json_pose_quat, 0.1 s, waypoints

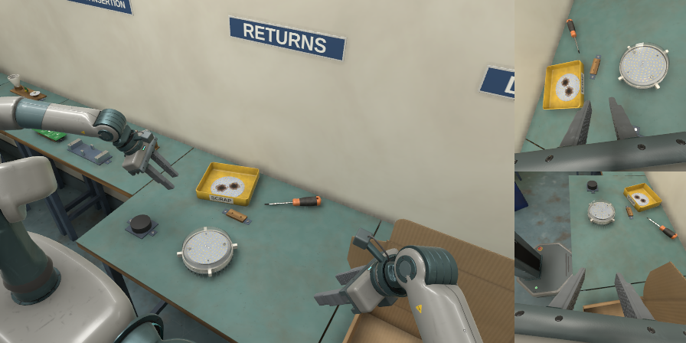R 422 -346 271, 14 56 -82, 97 -25 0, 60. L 564 250 201, 38 -32 -87, -89 -40 -24, 36. Base. Camera -49 -470 968, 65 42 -63, 54 -84 -1
{"right": {"position": [0.422, -0.346, 0.271], "rotation": [0.185, -0.755, -0.582, -0.238], "gripper": 0.060}, "left": {"position": [0.564, 0.250, 0.201], "rotation": [0.026, 0.795, -0.549, 0.256], "gripper": 0.036}, "base": [0.000, 0.000, 0.000]}

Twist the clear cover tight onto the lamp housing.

{"right": {"rotation": [0.189, -0.752, -0.584, -0.242]}, "left": {"position": [0.562, 0.291, 0.212], "rotation": [0.100, 0.894, -0.334, 0.282]}, "base": [0.000, -0.001, 0.000]}
